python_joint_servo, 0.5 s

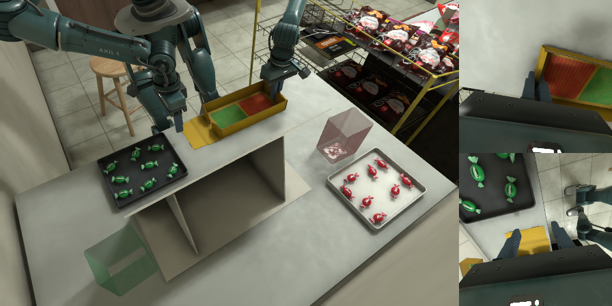R joints 85 43 -109 103 81 -70 156, 431 -191 55, -1 -2 -100, -100 6 1, 62. L joints 69 32 -91 84 -107 77 51, 490 149 24, 0 0 -100, -7 -100 0, 6. Torso joints 427. Base. Camera 971 -383 652, -48 35 -81, 58 82 1
right.servo_j([1.479, 0.746, -1.904, 1.799, 1.410, -1.226, 2.722])
right.gripper.move(0.062)
left.servo_j([1.209, 0.556, -1.584, 1.473, -1.862, 1.339, 0.887])
left.gripper.move(0.006)
torso.move(0.427)
base.move(0.000, 0.000, 0.000)

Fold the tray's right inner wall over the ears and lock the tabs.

right.servo_j([1.448, 0.732, -1.911, 1.780, 1.382, -1.203, 2.727])
left.servo_j([1.206, 0.583, -1.589, 1.525, -1.901, 1.317, 0.930])
left.gripper.move(0.005)
